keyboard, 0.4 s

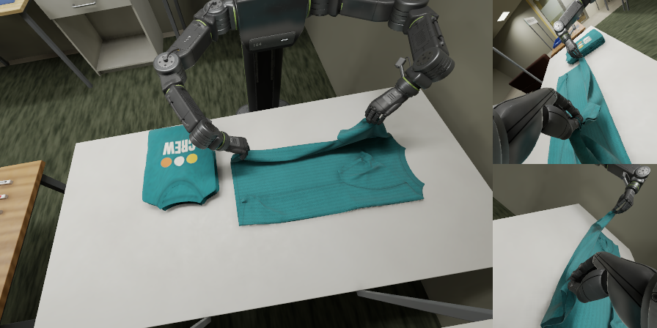R -84 733 422, -1 100 6, 99 0 15, 0, tips 15 42 101, 18 51 107, 5 47 105, -10 41 103, -23 42 91. L 367 629 475, -1 100 3, 90 -1 44, 0, tips 10 -43 100, 18 -46 105, 1 -47 105, -11 -41 103, -23 -42 92. Base. Camera 815, -7 89 45, 100 8 0

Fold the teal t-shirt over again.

R> a6 w21 L> a6 f1 w21 B 21 2 0.0
